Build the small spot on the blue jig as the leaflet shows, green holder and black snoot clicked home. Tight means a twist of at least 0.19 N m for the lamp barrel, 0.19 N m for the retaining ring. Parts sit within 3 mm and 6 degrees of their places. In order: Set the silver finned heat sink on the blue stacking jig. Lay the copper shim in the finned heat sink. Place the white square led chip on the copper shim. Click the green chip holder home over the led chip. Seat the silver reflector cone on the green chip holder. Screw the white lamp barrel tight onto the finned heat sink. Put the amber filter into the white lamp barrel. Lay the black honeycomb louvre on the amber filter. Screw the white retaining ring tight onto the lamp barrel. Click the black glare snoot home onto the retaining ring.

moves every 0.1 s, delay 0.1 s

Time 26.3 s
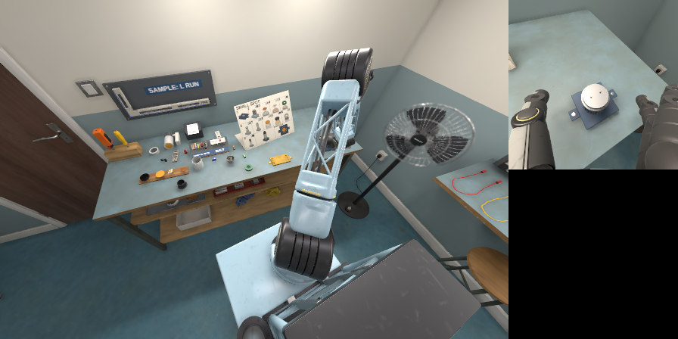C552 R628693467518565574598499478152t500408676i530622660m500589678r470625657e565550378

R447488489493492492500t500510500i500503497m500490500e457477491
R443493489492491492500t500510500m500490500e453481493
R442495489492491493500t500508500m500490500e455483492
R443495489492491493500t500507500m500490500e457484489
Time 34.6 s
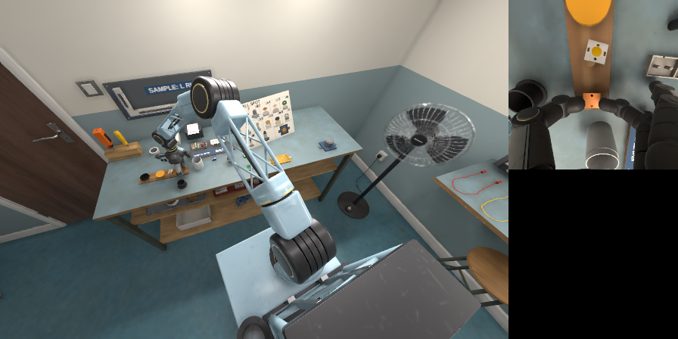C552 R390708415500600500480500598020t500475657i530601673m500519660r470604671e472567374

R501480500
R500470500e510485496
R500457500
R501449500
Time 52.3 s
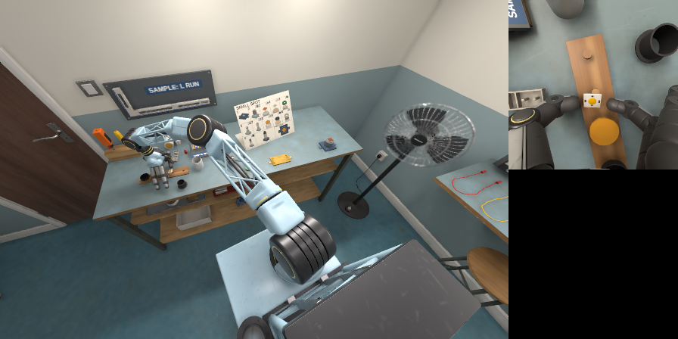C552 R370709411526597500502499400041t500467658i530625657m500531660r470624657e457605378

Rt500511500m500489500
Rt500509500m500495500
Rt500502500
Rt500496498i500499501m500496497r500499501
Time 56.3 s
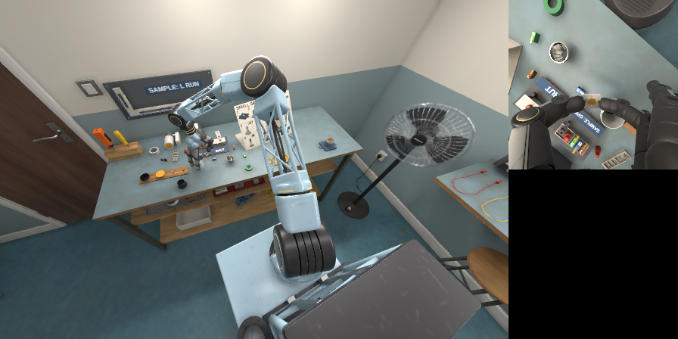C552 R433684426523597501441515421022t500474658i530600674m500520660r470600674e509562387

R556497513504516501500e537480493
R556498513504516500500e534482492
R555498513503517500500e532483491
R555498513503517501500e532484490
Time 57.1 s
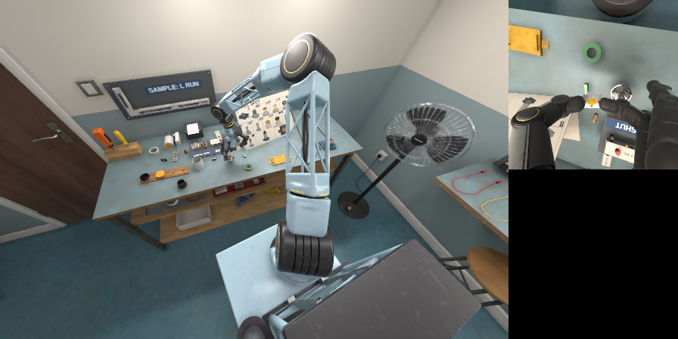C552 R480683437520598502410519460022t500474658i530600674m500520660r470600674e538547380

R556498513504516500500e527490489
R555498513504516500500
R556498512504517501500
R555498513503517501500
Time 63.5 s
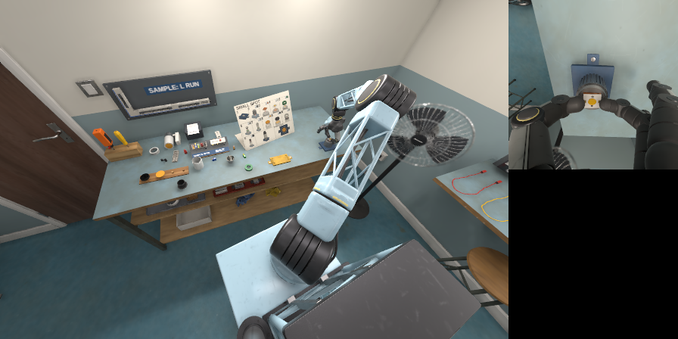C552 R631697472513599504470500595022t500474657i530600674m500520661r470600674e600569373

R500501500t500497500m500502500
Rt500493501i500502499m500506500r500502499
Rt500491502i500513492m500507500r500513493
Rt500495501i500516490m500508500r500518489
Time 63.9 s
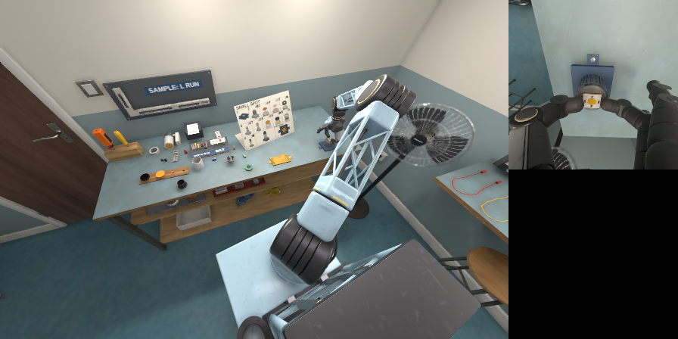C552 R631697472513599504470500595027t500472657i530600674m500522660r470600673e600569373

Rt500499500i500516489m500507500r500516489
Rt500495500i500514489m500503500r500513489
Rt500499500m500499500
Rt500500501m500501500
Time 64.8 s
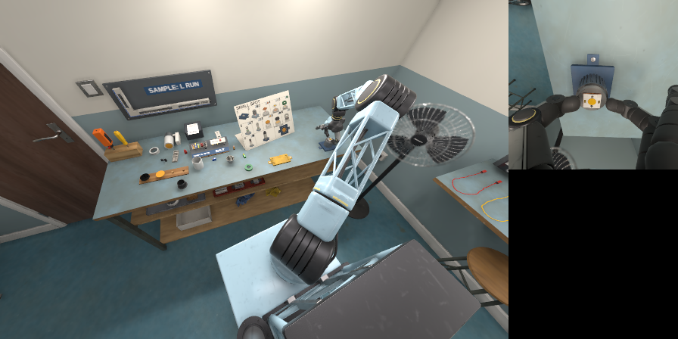C552 R631697472513599504470500595040t500467658i530624657m500531660r470624657e600569373

R500490500
R499487500
R499487500e501495495
R500489500
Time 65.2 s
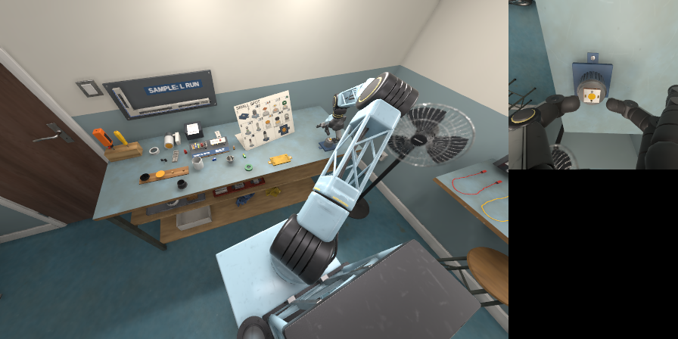C552 R631693472513599504470500595041t500466658i530624657m500531660r470624657e599567372

R501492499
hold
hold
hold
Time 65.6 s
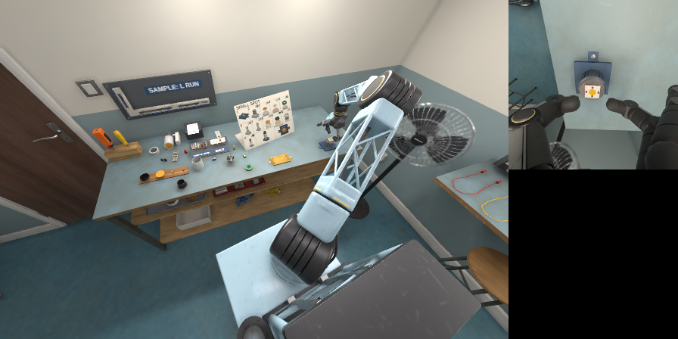C552 R631690472513599504470500595041t500466658i530624657m500531660r470624657e600565371

hold
Rt500493507m500507507
Rt500478517m500525517
Rt500460519m500545518
Rt500451511m500548509
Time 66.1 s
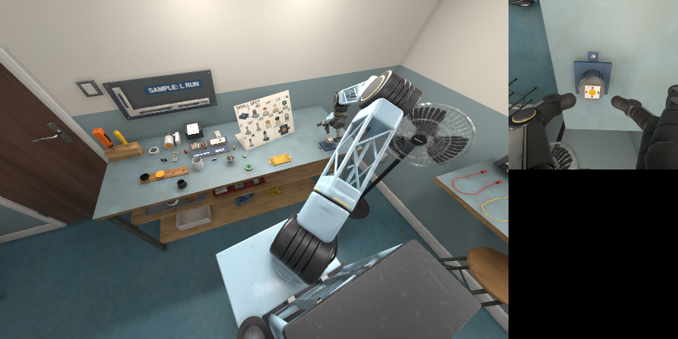C552 R631690472513599504470500595073t500453671i530624657m500549674r470624657e600565371

Rt500464502m500532500
Rt500479497m500514498
hold
hold
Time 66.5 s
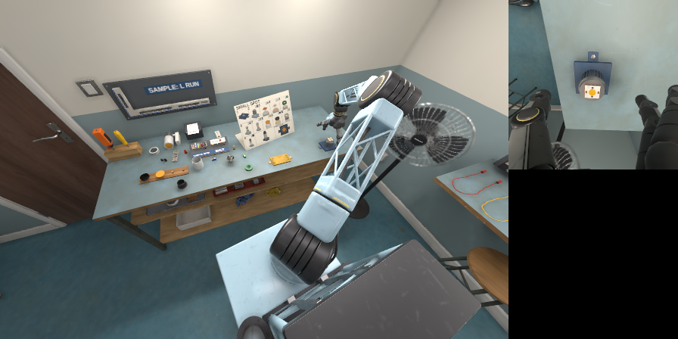C552 R631690472513599504470500595152t500409677i530624657m500590678r470624657e600565371

R500499500
R499497500t500501500m500498500
R493496497501503500500t500505500m500494500
R484496493502506501500t500508500m500491500
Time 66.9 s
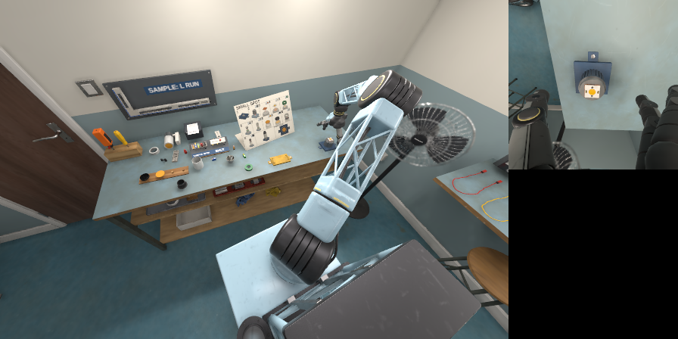C552 R631689472513599504471500596152t500409676i530624657m500589678r470624657e600565370

R469499488503511502500t500510500m500490500
R457500483504515502500t500510499m500490500
R450502480505518503500t500509499m500490500
R448503479505518503500t500507500m500490500e477472492
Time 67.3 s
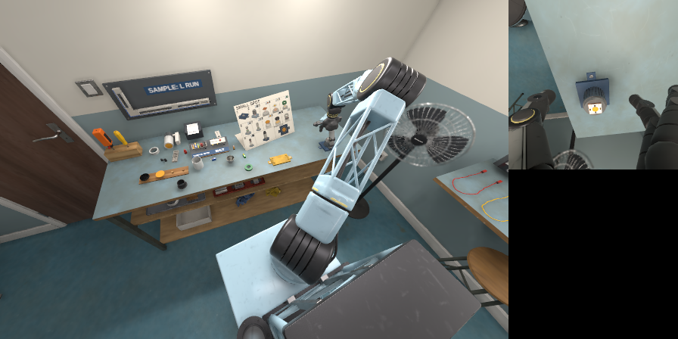C552 R617689467512599507488494599131t500421676i530624657m500576678r470624657e594556368

R449504479504518504500t500506500m500490500e476475493
R449504479504518504500t500507500m500489500e473476495
R448503480504519504500t500507500m500489500
R448503479504519505500t500508500m500489500
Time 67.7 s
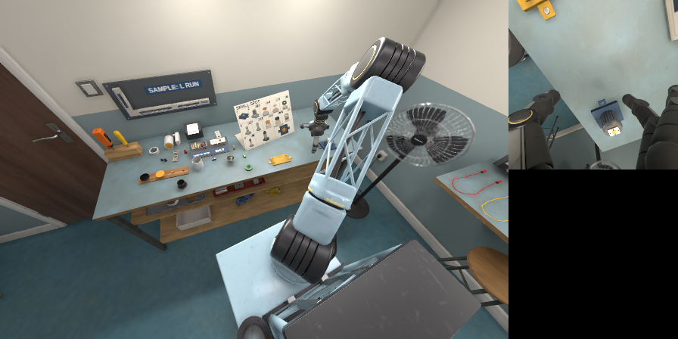C552 R595691458510599511516487598110t500429676i530624657m500563678r470624657e583545365

R448504480504518505500t500508500m500489500
R449504479504518505500t500508500m500489500
R448504479504518505500t500509499m500489500
R448504480504518505500t500509499m500495500
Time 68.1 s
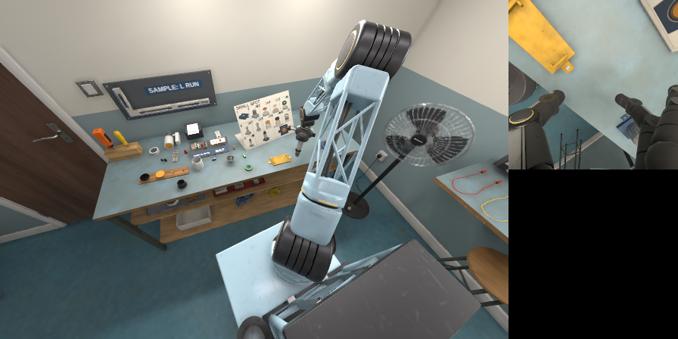C552 R573692449507599516544483588088t500437676i530624657m500549678r470624657e568536364

R449503480504518505500t500509500m500496500
R448504479503518506500t500509500
R448503479503518506500t500510500
R449504480503518506500t500501500m500496500r500500501
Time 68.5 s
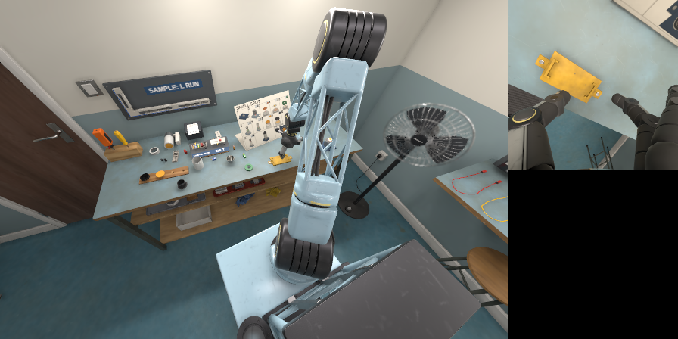C552 R552694440504598520567483572073t500447676i530624657m500544678r470624657e551530363

R448504480503518506500t500503500i500495504m500492499r500498503
R448504479503518506500t500502500i500501500m500501500r500500501
R450503480503517506500t500502500m500501500
R450503480503517506500t500504500m500504500
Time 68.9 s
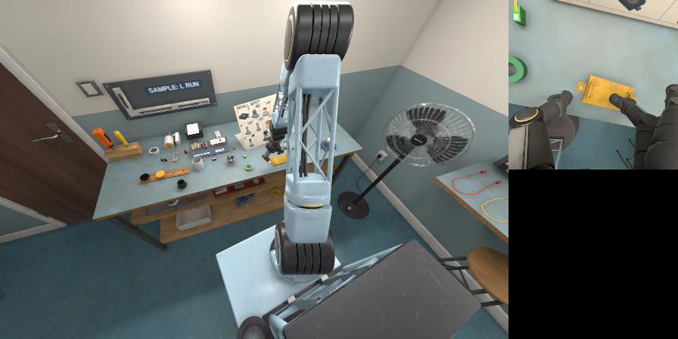C552 R530696432502597524585486550066t500451676i530623659m500541678r470624657e533527360

R451504480503517507500t500503500
R451504480503517507500
R451504480503517507500
R450504481502517507500
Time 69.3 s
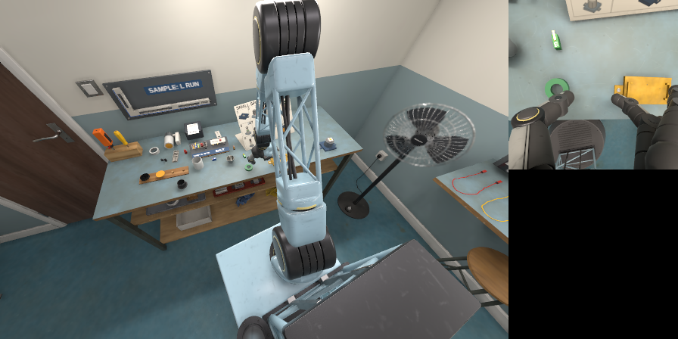C552 R509697423499596528596493526066t500454676i530624657m500543678r470624658e516525356

R460503484502513505500
R472502489501509504500
R486501494
R495501498500502501500
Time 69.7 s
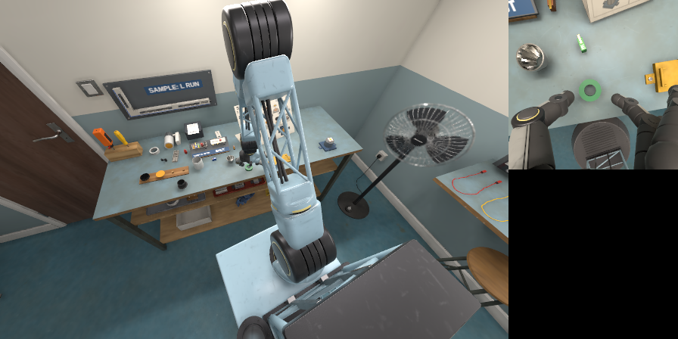C552 R494698418498595531600500508066t500454676i530624657m500543678r470623658e502525352

hold
hold
hold
hold
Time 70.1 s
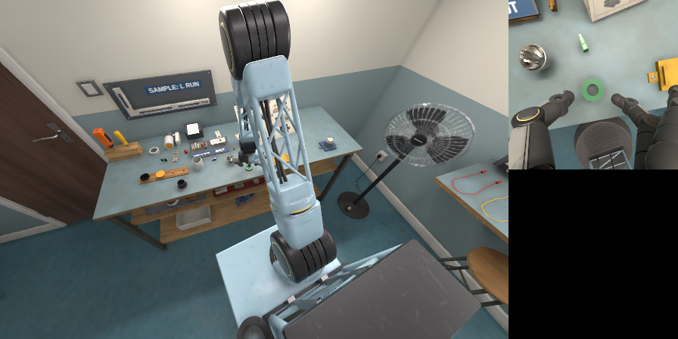C552 R494698417498595531600500507066t500454676i530624657m500543678r470624658e501526351

hold
R500506501
R499513502
R499520505
R499521506
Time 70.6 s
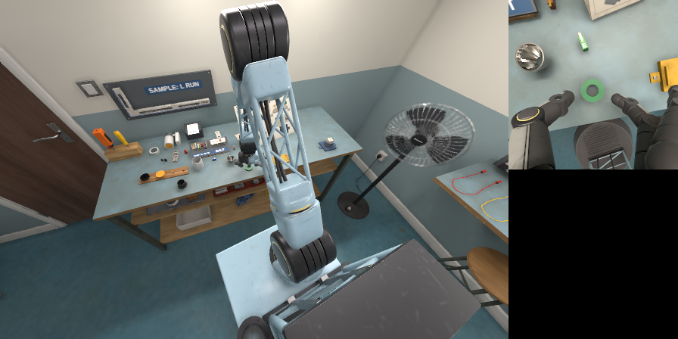C552 R493701418498595531600500508066t500454676i530624657m500543678r470624658e501527354

R500516504
R500509503
hold
hold
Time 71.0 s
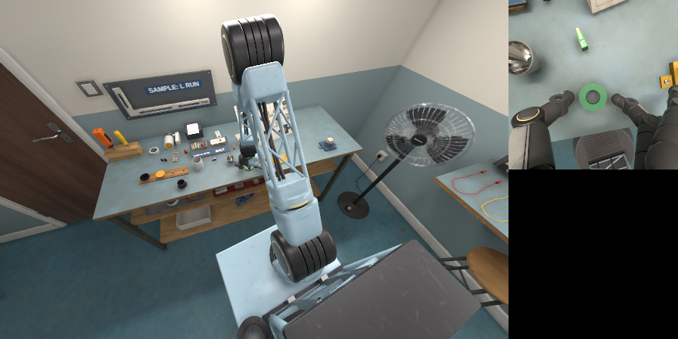C552 R493707420498595531600500508066t500454676i530624657m500543678r470624658e500532360

Rt500504500m500497501
Rt500507500m500493501
Rt500510500m500490500
Rt500512500m500488500
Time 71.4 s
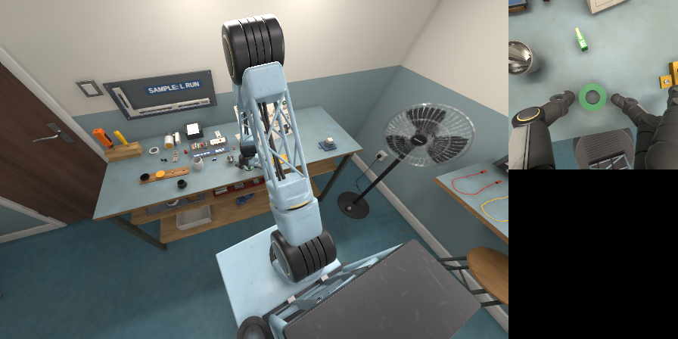C552 R493707420498595531600500508063t500456676i530624657m500542678r470624658e500532360

Rt500512500m500488500
Rt500504499i500500501m500497499r500501499
Rt500506498i500495504m500493498r500498501
Rt500508498i500493506m500489497r500494505
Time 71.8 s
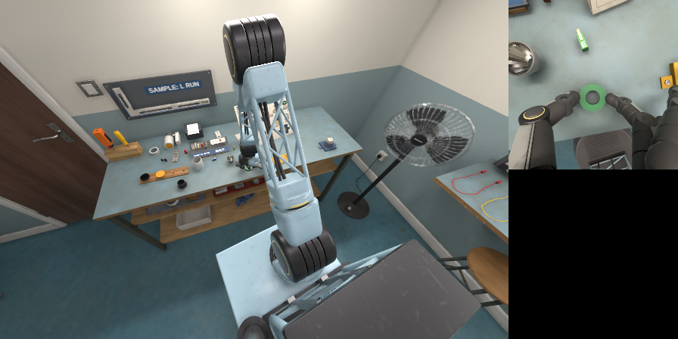C552 R493707420497595531600501508044t500464676i530625656m500532678r470623658e501532360

Ri500490508r500492507
Ri500493505r500493505
Rt500509499i500496503r500494504
Ri500499501r500495503
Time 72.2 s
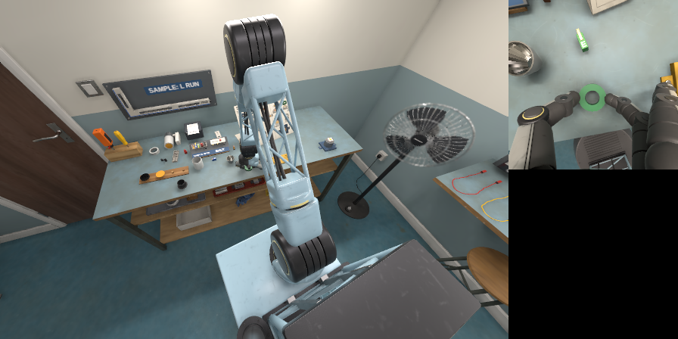C552 R493707420497595531600501508042t500464675i530610669m500530677r470613667e501532360

Ri500501499r500493504
R501501499t500507499m500492499r500493504
R501498499t500506499m500494499r500493504
R503491500t500505499i500498501m500495499
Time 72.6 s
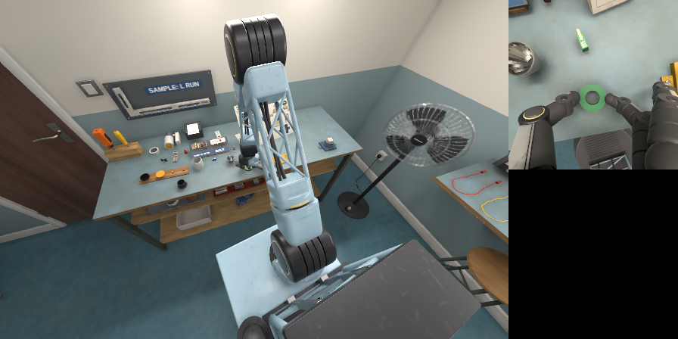C552 R493707420497595531600501508042t500465676i530608670m500531678r470606671e501532360

R507481502500501500500t500504499m500495499r500497501
R517474506500504500500t500503499i500499500m500496499r500501499
R531471511500506500500r500504497
R542474515499506500500m500496499r500506497
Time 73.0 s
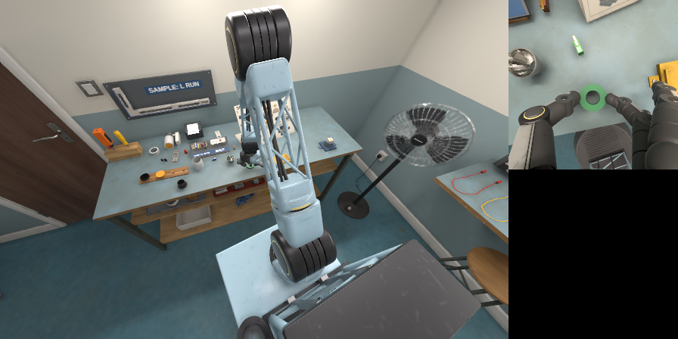C552 R497701421498595531600500505043t500465676i530606671m500532678r470601673e503528355

R549479517499506500500t500502500i500502499r500506497
R551485518500505500500i500503498r500505497e535494500
R552489517500504499500i500503498m500497499r500503498e537497503
R553490518500504499500i500503498r500503498e536498504
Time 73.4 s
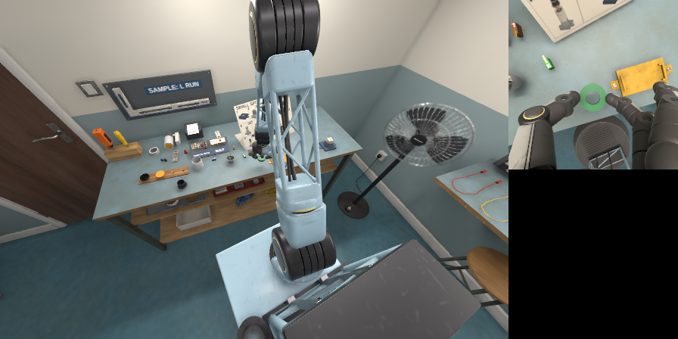C552 R516691427500595530600501497044t500464676i530608669m500532678r470608669e516523353

R553491518500504500500e535499505
R553493518500504500500i500502499e535501505
R553494518500503500500r500501499
R553494518500503500500i500501499r500501499
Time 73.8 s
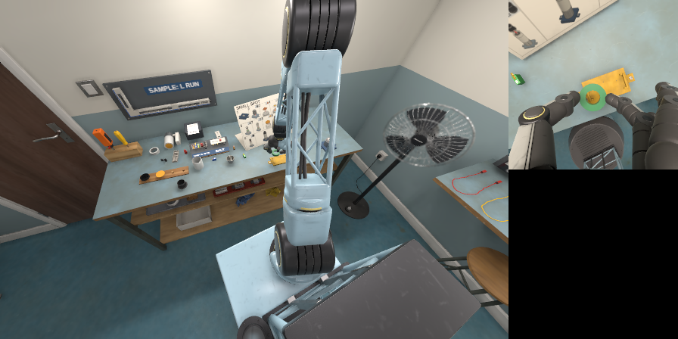C552 R538688435502595530600500491044t500464676i530611667m500532678r470611668e532522355

R553494518500503500500
R553495518500504499500
R553496518501504499500
R552496518501503500500
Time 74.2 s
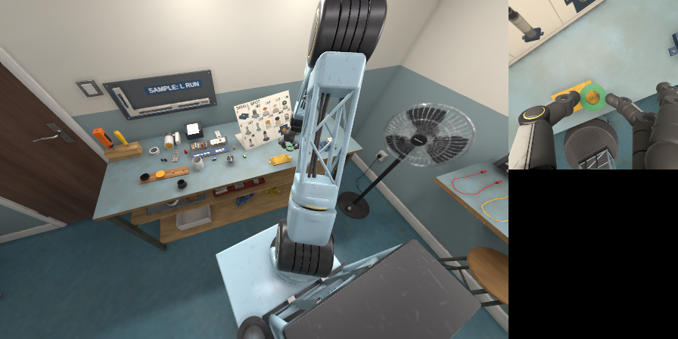C552 R560686443504595529599500486044t500464676i530612667m500532678r470612667e546525357

R553496518501503500500
R554497518500503500500
R552497519500503500500
R553498518500504500500e529514506
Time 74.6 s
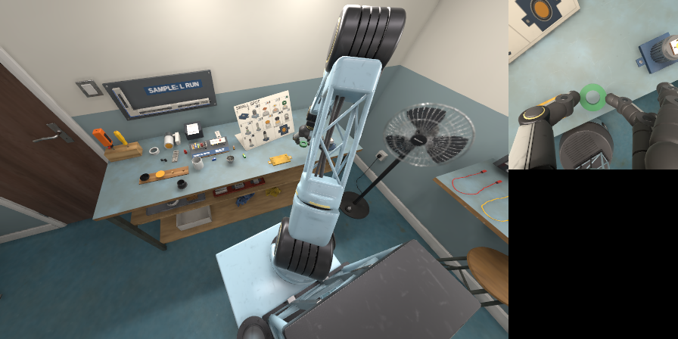C552 R583684451505595530598500482044t500464676i530612666m500532678r470612667e558529359

R553498517501504499500e528515506
R553499517501504499500
R552500518501504500500
R552503518501506500500
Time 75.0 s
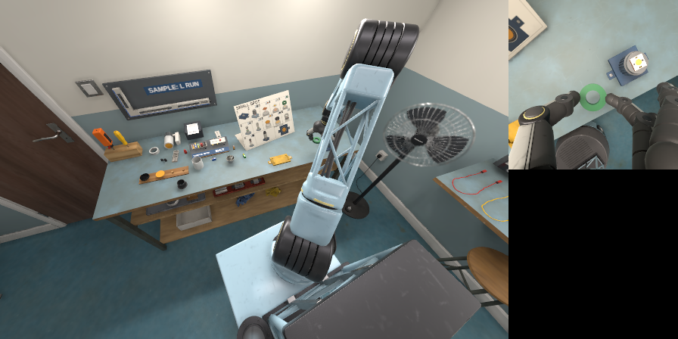C552 R605683458507595529597500477044t500464676i530612666m500532678r470612667e570535362

R552506518501507499500
R543507515501506499500
R531507511501506499500
R517505505
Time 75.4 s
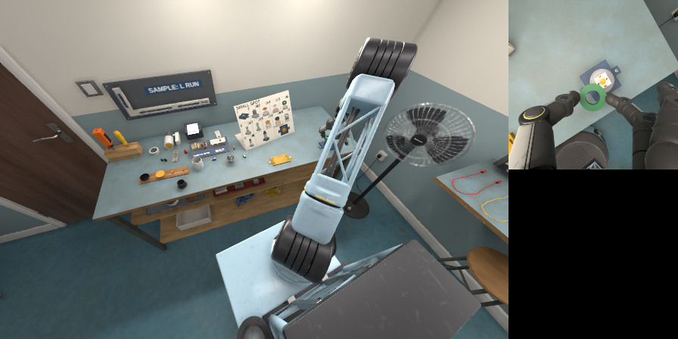C552 R626686466509595529595500469044t500464676i530612666m500532678r470612667e579544367

R505502502
hold
R500499500
hold
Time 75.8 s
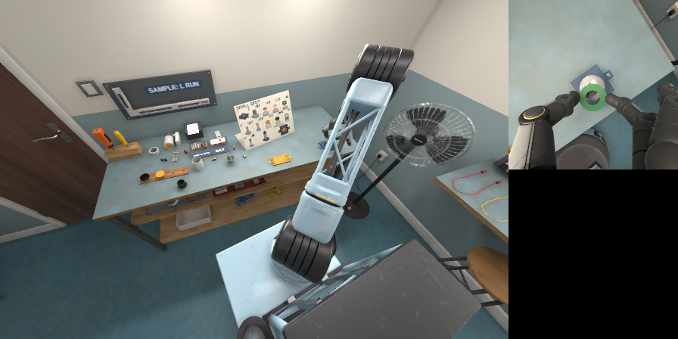C552 R631687467511595529594500466044t500465676i530612666m500532678r470612667e580547369

hold
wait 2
R501503506t500505499i500499501m500492499r500499501
R503506511t500506498i500493504m500491498r500493504
R502507509t500507498i500492505r500492505
